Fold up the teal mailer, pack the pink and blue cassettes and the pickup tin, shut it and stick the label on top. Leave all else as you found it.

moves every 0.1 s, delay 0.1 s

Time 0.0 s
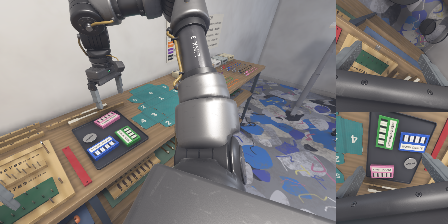C536 R447574371500600500465500406110e509495361 L426574265500600500465500406110e420486202 E431536

hold
R500498500 L500498500
R500492500e500493500 L500492500e500493500
R500485500e500485500 L500485500e500485500
R500477499e500478500 L500477499e500478500
R501472499e500474498 L501473499e502475499
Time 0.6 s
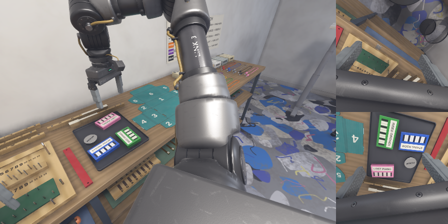C536 R447573371500600500465500406110e509495360 L426574265500600500465500406110e421486202 E431536

R500471500e500474498 L501472500e502474499
R500475500e500476499 L500475500e501476500
R500478500e500478500 L500478500e500478500
R500479500e500478500 L499478500e500478500
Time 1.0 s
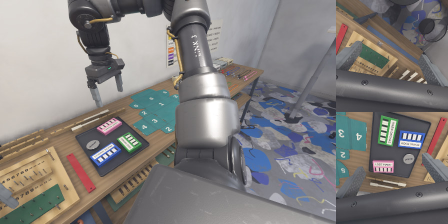C536 R447572372500600500465500406110e509493360 L426573265500600500465500406110e421484202 E431536

R500479500e500478500 L500478500e500478500
R500477499e500478500 L500477499e500477500
R500477499e500478500 L500478499e500478500
R500478500e500478501 L500479500e499478500
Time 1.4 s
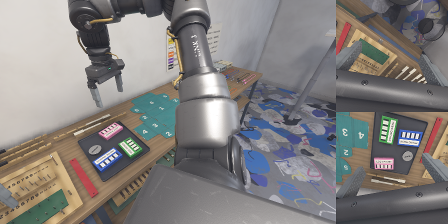C536 R447572371500600500465500406110e509494360 L426573265500600500465500406110e421485202 E431536

R500479500e500478501 L500479500e499478501
R500482500e500479502 L500481500e498479501
R500487500e500484503 L500486500e497484501
Le498492501
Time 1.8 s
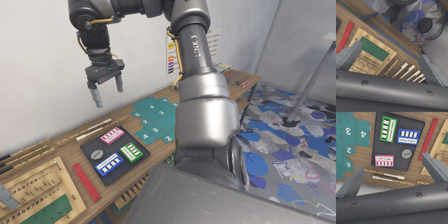C536 R447572371500600500465500406110e509494360 L426573265500600500465500406110e421486202 E431536

hold
hold
hold
hold
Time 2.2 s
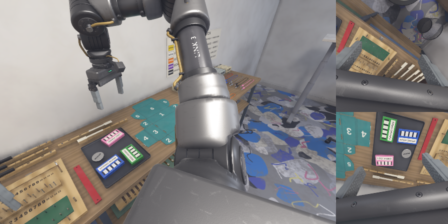C536 R447574371500600500465500406110e509495361 L426575265500600500465500406110e420486202 E431536

L495504491500479500470
L489508482500459500500
L485512476500446500500
L484511476500446500500
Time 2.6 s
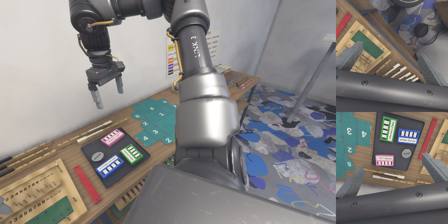C536 R447574371500600500465500406110e508495361 L425575263500600500481500402107e416488200 E431536

L485511476500445500500
L486511477500445500500e481511481
L486511478500445500500e483510481
L486511478500445500500
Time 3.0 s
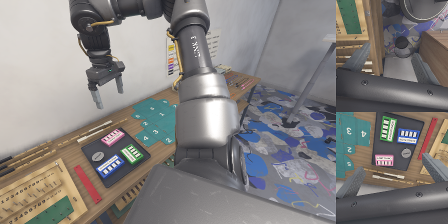C536 R447574372500600500465500406110e509495361 L419580254500600500552500415080e408493192 E431536

L486511477500445500500
L486511477500445500500
L486511477499446500500
L486511477499445500500e488511480
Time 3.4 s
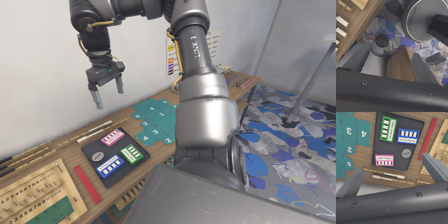C536 R447574371500600500465500406110e509495361 L414585245500600500596500473080e401498184 E431536

L486512477500445500500e489510479
L485511477500445500500
L485511477500445500500
R500500499 L485511477500445500500
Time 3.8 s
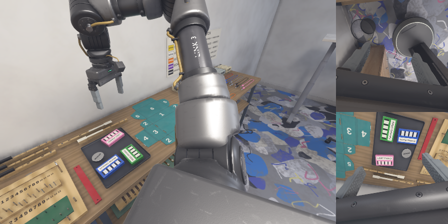C536 R447574371500600500465500406110e509495361 L407590235500600500585500553080e396503176 E431536

L486512477500445500500e493511479
L486511477499445500500e499502479
L486511477499445500500e500500480
L486510478500445500500e498504479
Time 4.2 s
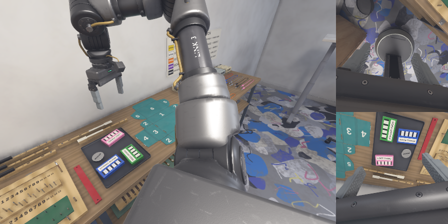C536 R447574371500600500465500406110e509495361 L403594228500600500536500593080e393507167 E431536

L486511478500445500500
L485512477500445500500
L485512477499446500500
L485511477499445500500e497511478
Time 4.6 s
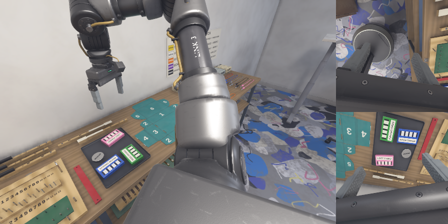C536 R447574371500600500465500406110e509495361 L397598219500600500463500593080e392510159 E431536

L486511477500444500500e498511477
L487510478500448501500e499510480
L492507485500466500500
L496503494500485500500
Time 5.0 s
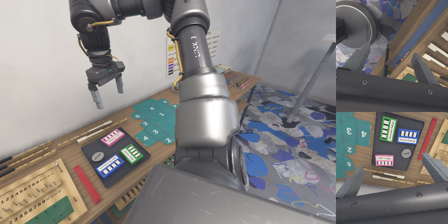C536 R447574371500600500465500406110e509495361 L390603209500600500407500536080e391515150 E431536

hold
hold
hold
hold
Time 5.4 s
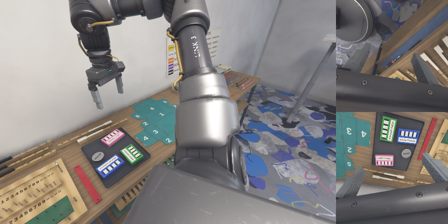C536 R447574371500600500465500406110e509495361 L390604207500600500403500523080e391515148 E431536

hold
R501500500500501500500
R505502501499502500500
R510505503498505499500
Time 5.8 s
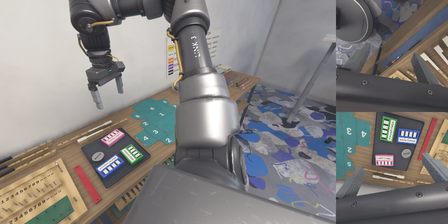C536 R447574371500600500465500406110e509495361 L390604207500600500403500523080e391515149 E431536

R515508504497507499500
R520511504495510498500e514507507
R524514504494512498500e517508508
R527517503492514498500e520512510
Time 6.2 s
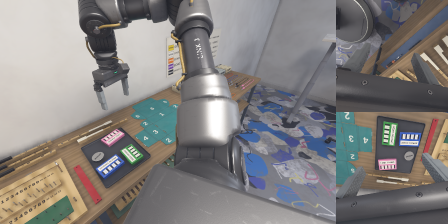C536 R452576373501600496457497410110e513497363 L390604207500600500403500523080e391515149 E431536

R529520501491515498500e524517513
R528523499489515498500e526521514
R526525496488513500500e527524515
R520527493486511502500e529528515
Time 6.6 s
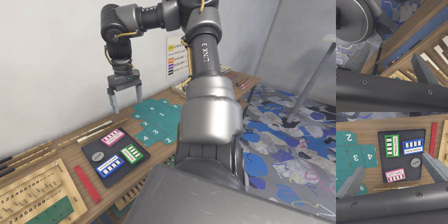C536 R462583373502599486442490419110e522503368 L390604207500600500403500523080e391515149 E431536

R513527490485508505500e529532515
R504526487484505509500e528538515
R494524485483502514500e528543515
R485522483483498519500e527547514
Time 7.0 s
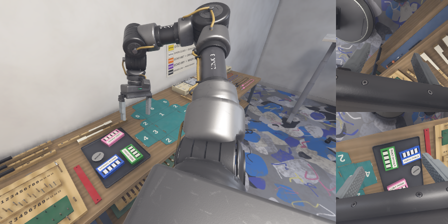C536 R469593371495594467433473431110e533515374 L390604207500600500403500523080e391515148 E431536

R476518482484495524500e524552513
R469513480485494528500e521558511
R462509477485493532500e517562509
R459504476485493534500e511565506
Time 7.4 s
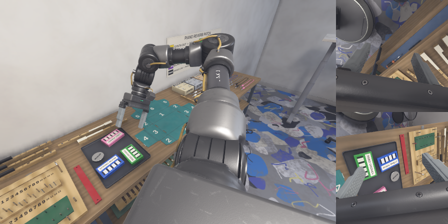C536 R460602363469577444450437440110e542536379 L390604207500600500403500523080e390516148 E431536

R456499474486493536500e505568504
R454494472486494536500e496573501
R454491468487494536500e488573498
R452489462488494534500e477571495
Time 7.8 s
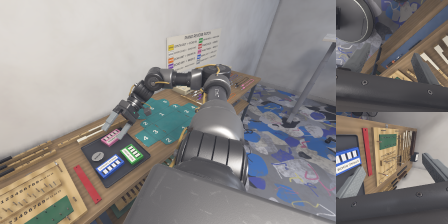C536 R444602353447544428491412452110e545561381 L390603207500600500403500523080e391515148 E431536

R455492455490493529500e468564493
R459495449493492521500e460551493
R464499445497490514500e454538493 L500500499
R469501442500488509500e449527494
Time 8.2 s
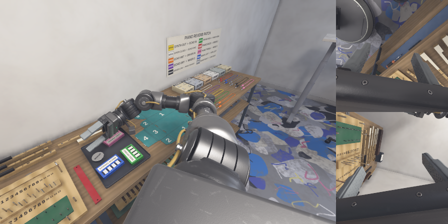C536 R427599336444511418531411467110e533586378 L390604207500600500403500523080e391515148 E431536

R474502440503486506500e446517495
R478502438506484505500e444507495
R483501437509483505500e442500494
R487500438511483505500e441494492
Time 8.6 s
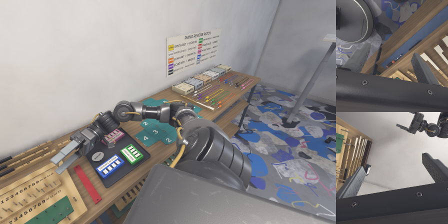C536 R416599312459508409546416472110e512594376 L390604207500600500403500523080e391515148 E431536

R491500439513482505500e440487491
R494500442515482506500e440479490
R498502447517482506500e443472489
R501504452519482507500e445466487
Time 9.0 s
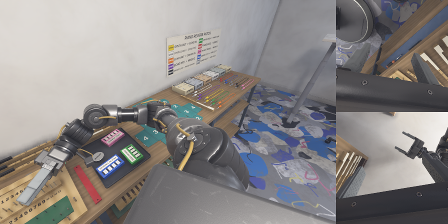C536 R412599288481521404559425472110e488590372 L390604207500600500403500523080e391515149 E431536

R504506459520482507500e448461485
R505508467522483507500e453457483
R505509475523484507500e457454481
R505511483523485508500e461454480
